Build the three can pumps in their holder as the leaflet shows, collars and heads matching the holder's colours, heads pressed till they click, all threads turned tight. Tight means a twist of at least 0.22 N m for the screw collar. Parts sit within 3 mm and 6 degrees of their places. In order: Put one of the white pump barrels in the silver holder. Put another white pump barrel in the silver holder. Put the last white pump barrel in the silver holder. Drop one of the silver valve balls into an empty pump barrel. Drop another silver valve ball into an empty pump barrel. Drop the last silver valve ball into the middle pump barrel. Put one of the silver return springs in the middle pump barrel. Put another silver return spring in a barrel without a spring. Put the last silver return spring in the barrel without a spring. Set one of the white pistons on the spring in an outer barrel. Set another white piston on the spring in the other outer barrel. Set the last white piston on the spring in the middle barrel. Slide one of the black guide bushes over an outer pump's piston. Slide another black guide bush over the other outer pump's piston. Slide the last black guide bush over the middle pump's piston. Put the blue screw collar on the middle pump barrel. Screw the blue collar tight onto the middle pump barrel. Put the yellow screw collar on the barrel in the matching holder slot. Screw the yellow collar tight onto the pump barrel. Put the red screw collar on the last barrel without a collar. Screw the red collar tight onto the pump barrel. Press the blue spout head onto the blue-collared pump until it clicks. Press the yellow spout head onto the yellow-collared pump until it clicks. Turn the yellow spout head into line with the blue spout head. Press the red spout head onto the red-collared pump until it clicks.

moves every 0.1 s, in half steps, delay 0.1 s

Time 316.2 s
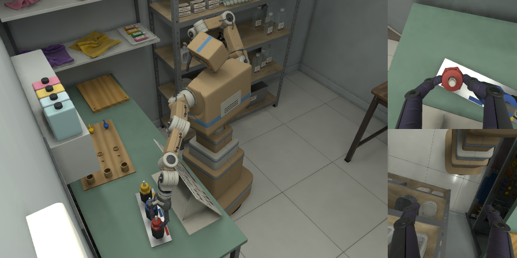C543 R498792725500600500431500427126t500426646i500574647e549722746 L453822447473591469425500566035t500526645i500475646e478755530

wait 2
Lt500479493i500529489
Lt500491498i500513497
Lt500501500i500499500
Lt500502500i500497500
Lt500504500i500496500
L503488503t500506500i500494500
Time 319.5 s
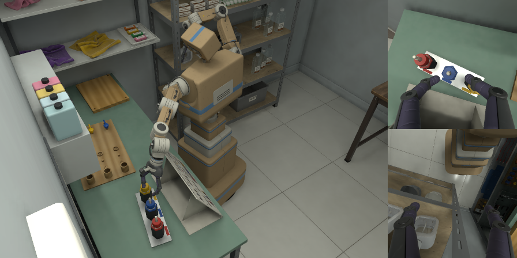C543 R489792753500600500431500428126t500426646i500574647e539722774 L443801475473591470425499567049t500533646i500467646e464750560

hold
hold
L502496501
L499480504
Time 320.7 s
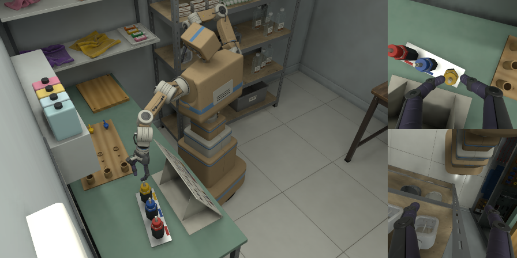C543 R489792753500600500431500428126t500426646i500574647e539722774 L428802497482596479425500566028t500523645i500479645e461732570

L439528595512498492500
L441526596509496495500
L442524597507494495500
L445522600504494495500
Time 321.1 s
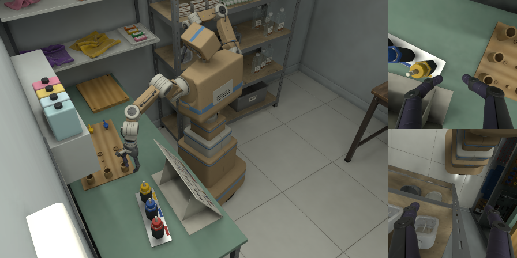C543 R489792754500600500431500428126t500426646i500574647e539722774 L415809516489598486423500564038t500528646i500473647e456727575

L446520603503494497500
L446518603500492500500
L448516599497492503500
L451516602497492503500
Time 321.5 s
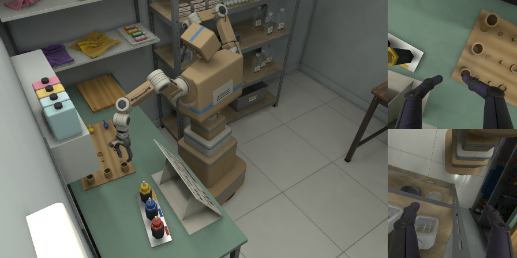C543 R489792754500600500431500428126t500426646i500574647e539722774 L404813535492599486421502561038t500528646i500473647e454724579

L450516606495490503500
L452514605493490505500
L450514606493490505500
L452514605493490505500
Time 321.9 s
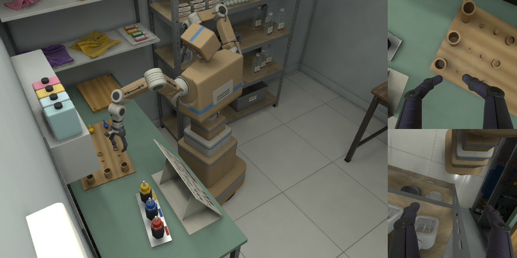C543 R489792754500600500431500428126t500426646i500574647e539722774 L392817559491598481416503554038t500528646i500473647e448723582

L452516605493490505500
L452514605493490505500
L452514605495490506500
L452514605495490506500
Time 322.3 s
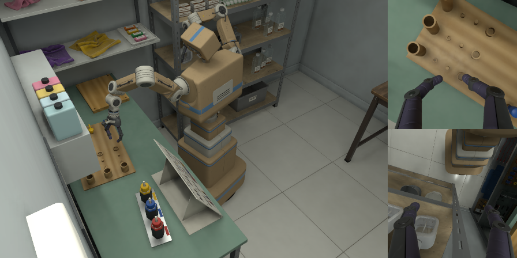C543 R489792754500600500431500428126t500426646i500574647e539722774 L383821578490596475413503549038t500528646i500473647e435723589

L450514604495490506500
L450514604493490505500
L453514603493490505500
L452514608495490506500
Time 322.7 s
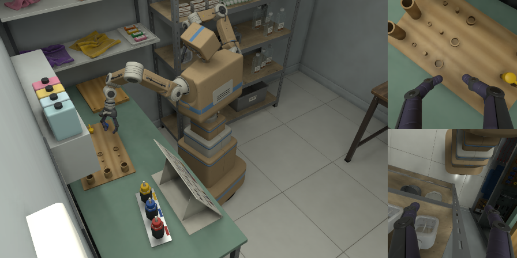C543 R489792754500600500431500428126t500426646i500574647e539722774 L370824602488594468409503541038t500528646i500473647e419726604

L452514605495492506500
L458514594495492506500
L464516579495494506500
L480518551
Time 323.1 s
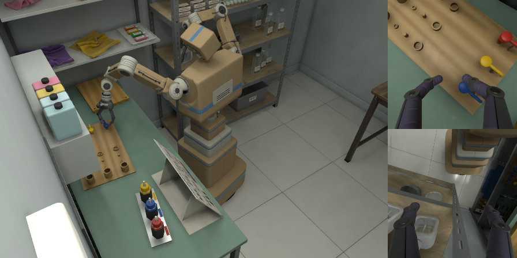C543 R489792754500600500431500428126t500426646i500574647e540722774 L360828623488592463406501534038t500528646i500473647e408731626

L491518524500498503500
L499510504
hold
L503498500
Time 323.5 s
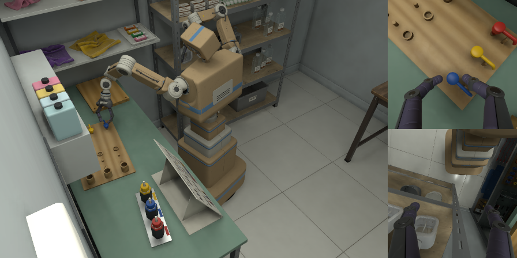C543 R489792753500600500431500428126t500426646i500574647e540722774 L357832630487591461405500532038t500528646i500473647e405736633

hold
hold
hold
hold
L503504503
